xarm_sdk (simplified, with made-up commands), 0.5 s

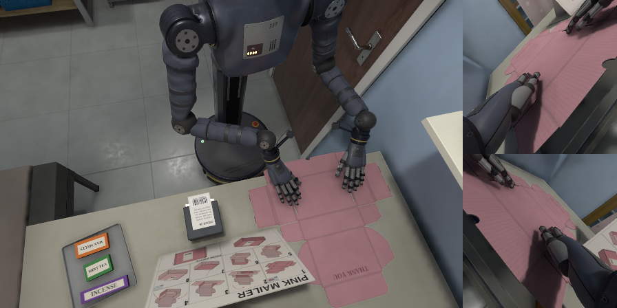R 458 -3 794, 12 3 -99, 97 21 12, 31, tips 56 104 75, 27 144 94, 4 156 98, -18 145 96, -40 123 85. L 496 265 794, 11 -6 -99, -88 46 -12, 32, tips 55 -104 74, 27 -144 95, 4 -157 98, -18 -146 96, -40 -123 85. Base. Camera 634 -320 1739, -35 17 -92, 36 93 4
right.set_servo_cartesian([457.9, -2.8, 794.2, 173.0, 0.0, 102.1])
right.set_gripper_position(279)
right.move_thumb(55.7, 103.6, 74.9)
right.move_index(27.2, 143.7, 94.4)
right.move_middle(3.9, 156.4, 98.2)
right.move_ring(-17.8, 145.4, 96.2)
right.move_little(-39.8, 123.3, 85.0)
left.set_servo_cartesian([496.3, 265.5, 793.8, -172.9, -0.1, -117.8])
left.set_gripper_position(279)
left.move_thumb(55.3, -103.7, 74.4)
left.move_index(27.2, -143.7, 94.9)
left.move_middle(4.2, -156.7, 98.0)
left.move_ring(-17.7, -146.0, 95.8)
left.move_little(-39.8, -123.3, 85.0)
base.move(0.0, 0.0, 0.0)

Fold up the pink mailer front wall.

right.set_servo_cartesian([416.0, 6.8, 788.0, 173.8, 0.0, 102.4])
right.set_gripper_position(153)
right.move_thumb(55.8, 103.6, 74.8)
right.move_index(26.1, 142.9, 97.9)
right.move_middle(4.4, 147.9, 107.5)
right.move_ring(-17.6, 143.7, 98.0)
right.move_little(-39.8, 123.7, 85.3)
left.set_servo_cartesian([455.6, 275.9, 787.4, -173.7, -0.2, -117.9])
left.set_gripper_position(248)
left.move_thumb(54.7, -103.9, 74.5)
left.move_index(26.2, -143.2, 97.5)
left.move_middle(5.2, -149.1, 106.1)
left.move_ring(-17.8, -144.0, 98.3)
left.move_little(-39.7, -123.7, 85.3)
